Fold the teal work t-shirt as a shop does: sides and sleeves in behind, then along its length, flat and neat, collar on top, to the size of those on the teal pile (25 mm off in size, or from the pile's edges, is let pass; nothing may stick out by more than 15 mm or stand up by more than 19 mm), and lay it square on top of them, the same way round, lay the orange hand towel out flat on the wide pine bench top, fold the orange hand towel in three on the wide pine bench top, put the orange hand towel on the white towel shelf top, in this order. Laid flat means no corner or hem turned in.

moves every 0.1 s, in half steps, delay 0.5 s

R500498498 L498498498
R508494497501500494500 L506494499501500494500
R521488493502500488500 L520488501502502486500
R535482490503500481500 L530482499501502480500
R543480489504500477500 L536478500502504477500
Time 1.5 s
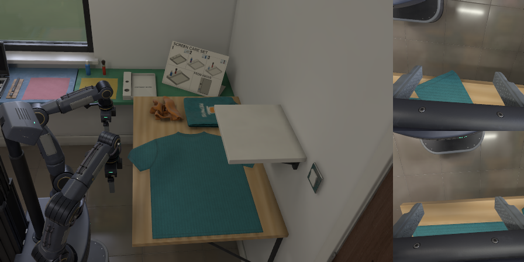C540 R433801516500600500485500599110e406757444 L412801602500600500485500599110e344759568

R546476486504500473500 L541474502504504473500
R548474486505500471500 L543472501503504471500
R553472487505500469500 L545472501503504469500
R556470485505500467500 L549470502503504467500
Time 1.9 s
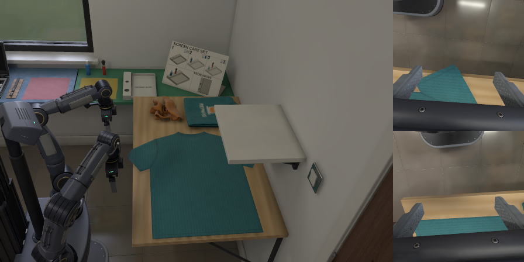C540 R438799515508600501485500599110e405757443 L416799602509600500486501599110e343759568

R558468485505500467500 L551468502503504467500
R560468484504500465500 L553466502502504465500
R558468485505500467500 L551468502502504465500
R558466485507500466500 L549466502502504465500
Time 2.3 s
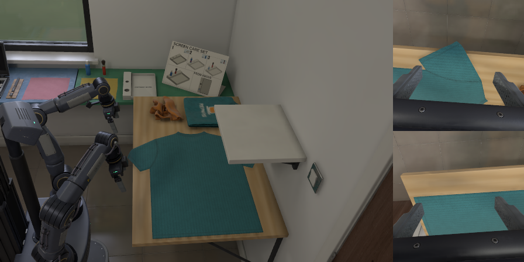C540 R449793512529595505485500599110e402757440 L426793603530595502490501599110e342759567

R555468487507500466500 L547466501503504467500
R550468486505500469500 L545468501503504469500
R548470486503502471500 L541470502503504469500
R546472486504502473500 L538472500503504471500
